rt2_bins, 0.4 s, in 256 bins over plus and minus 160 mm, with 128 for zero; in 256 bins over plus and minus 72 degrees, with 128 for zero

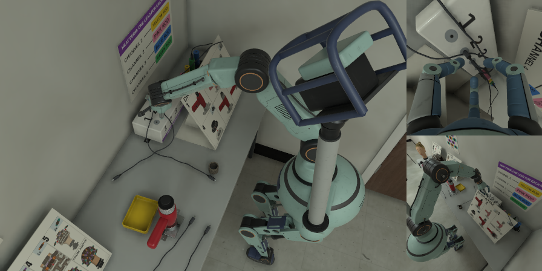R 596 -10 159, 31 -45 -84, 42 -72 55, 41, tips 0 -29 147, 24 14 146, -25 14 146. Base. Camera 53 814 1276, 23 -54 -81, -92 -39 0

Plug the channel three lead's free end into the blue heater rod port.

0 127 129 136 128 128 128 197 128 132 128 125 126 128 130 126 129 128 128 128
